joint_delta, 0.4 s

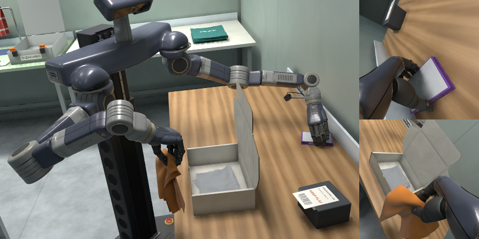R joints 74 84 -66 103 119 -84 -42, 398 -224 267, 2 9 -100, 25 96 9, 0, tips 16 35 125, 21 51 126, 8 50 126, -13 47 121, -28 49 110. L joints 54 66 -56 27 90 -78 -113, 573 491 16, 26 10 -96, -37 93 0, 79, tips 15 0 126, 21 -94 126, 4 -94 125, -13 -91 122, -27 -93 108. Torso joints 558. Base. Camera 1019 -853 860, -59 66 -47, 77 62 -10

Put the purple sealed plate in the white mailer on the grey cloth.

R501500500500500500500500t503537482i497478489m497489494r500500500l500500500 L510506501526495489522484t500488501i499508500m500506500r500501500l500501501 B500500500
